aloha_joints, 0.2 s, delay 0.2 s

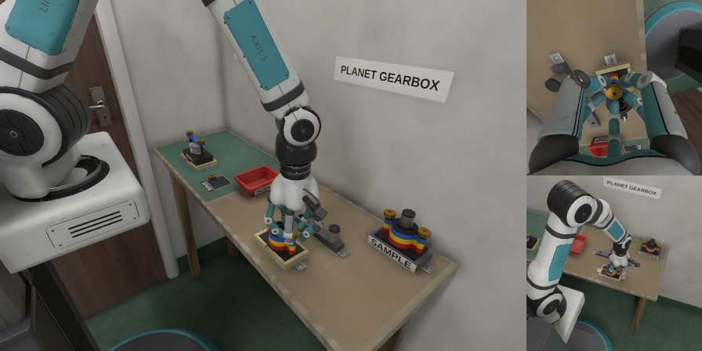R joints 27 25 126 0 28 -138, 430 -184 85, 0 0 -100, -37 93 0, 31, tips 0 -24 146, 23 -7 146, 14 19 146, -14 19 146, -23 -7 146. Torso joints 706. Base. Camera 106 -549 511, 49 72 -50, 82 -57 -2
[0.464, 0.445, 2.206, 0.004, 0.490, -2.416, 0.20, 0.000, -0.024, 0.146, 0.023, -0.007, 0.146, 0.014, 0.019, 0.146, -0.014, 0.019, 0.146, -0.023, -0.007, 0.146, 0.706, 0.000, 0.000, 0.000]

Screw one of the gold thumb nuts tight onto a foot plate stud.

[0.461, 0.451, 2.202, 0.000, 0.492, -2.988, 0.15, 0.000, -0.020, 0.146, 0.019, -0.006, 0.146, 0.011, 0.016, 0.146, -0.011, 0.016, 0.146, -0.019, -0.006, 0.146, 0.706, 0.000, 0.000, 0.000]
